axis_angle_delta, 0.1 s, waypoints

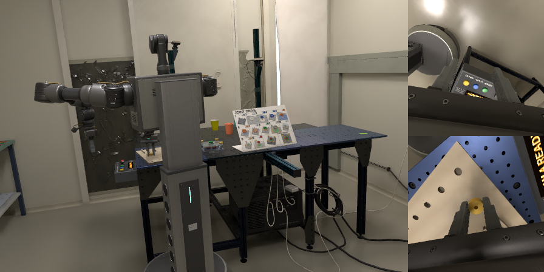R 429 4 54, 1 0 -100, 53 85 0, 24. L 407 364 148, -1 -1 -100, 100 0 -1, 60. Base. Camera -1589 568 574, 89 -42 -20, -44 -90 -7

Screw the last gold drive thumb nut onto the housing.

right position: -0.1 -0.3 3.3; rotation: -0.24 0.58 -0.78 0.9; gripper: 1.4
left position: 0.0 0.0 0.0; rotation: 0.20 0.24 -0.95 0.7
base: 0.0 0.0 0.0
